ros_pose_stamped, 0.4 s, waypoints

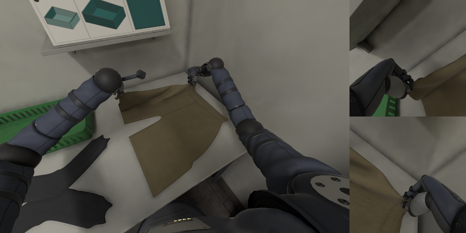R 737 -274 453, 23 6 -97, 94 25 23, 1, tips 16 32 124, 21 48 125, 4 48 126, -13 47 122, -28 49 109. L 641 108 530, 30 7 -95, -93 -20 -31, 0, tips 16 -34 124, 22 -48 125, 4 -45 124, -12 -47 122, -28 -49 110. Base. Head -14 49. Camera 126 -19 889, 64 -16 -75, -25 -97 0
right_pose: {position: {x: 0.7372, y: -0.2738, z: 0.4531}, orientation: {x: 0.603, y: 0.789, z: 0.094, w: 0.071}}
right_gripper: {position: 0.0015}
right_thumb: {thumb_x: 0.0160, thumb_y: 0.0316, thumb_z: 0.1238}
right_index: {index_x: 0.0214, index_y: 0.0483, index_z: 0.1250}
right_middle: {middle_x: 0.0040, middle_y: 0.0478, middle_z: 0.1262}
right_ring: {ring_x: -0.0125, ring_y: 0.0471, ring_z: 0.1217}
right_little: {little_x: -0.0276, little_y: 0.0491, little_z: 0.1090}
left_pose: {position: {x: 0.6406, y: 0.1081, z: 0.5300}, orientation: {x: -0.769, y: 0.620, z: -0.095, w: 0.122}}
left_gripper: {position: 0.0000}
left_thumb: {thumb_x: 0.0163, thumb_y: -0.0341, thumb_z: 0.1240}
left_index: {index_x: 0.0218, index_y: -0.0481, index_z: 0.1250}
left_middle: {middle_x: 0.0042, middle_y: -0.0450, middle_z: 0.1244}
left_ring: {ring_x: -0.0124, ring_y: -0.0470, ring_z: 0.1220}
left_little: {little_x: -0.0280, little_y: -0.0491, little_z: 0.1095}
base: {forward: 0.0000, left: 0.0000, turn_left: 0.000}
head: {pan: -0.250, tilt: 0.851}

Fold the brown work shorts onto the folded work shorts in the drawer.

right_pose: {position: {x: 0.7377, y: -0.2740, z: 0.4528}, orientation: {x: 0.603, y: 0.789, z: 0.094, w: 0.071}}
right_gripper: {position: 0.0000}
right_thumb: {thumb_x: 0.0201, thumb_y: 0.0694, thumb_z: 0.1057}
right_index: {index_x: 0.0180, index_y: 0.0263, index_z: 0.1136}
right_middle: {middle_x: 0.0052, middle_y: 0.0358, middle_z: 0.1192}
right_ring: {ring_x: -0.0124, ring_y: 0.0473, ring_z: 0.1219}
right_little: {little_x: -0.0280, little_y: 0.0486, little_z: 0.1090}
left_pose: {position: {x: 0.6412, y: 0.1081, z: 0.5298}, orientation: {x: -0.769, y: 0.620, z: -0.096, w: 0.122}}
left_thumb: {thumb_x: 0.0202, thumb_y: -0.0721, thumb_z: 0.1041}
left_index: {index_x: 0.0178, index_y: -0.0268, index_z: 0.1137}
left_middle: {middle_x: 0.0055, middle_y: -0.0368, middle_z: 0.1193}
left_ring: {ring_x: -0.0124, ring_y: -0.0472, ring_z: 0.1220}
left_little: {little_x: -0.0279, little_y: -0.0490, little_z: 0.1095}
base: {forward: -0.0166, left: 0.0000, turn_left: 0.003}
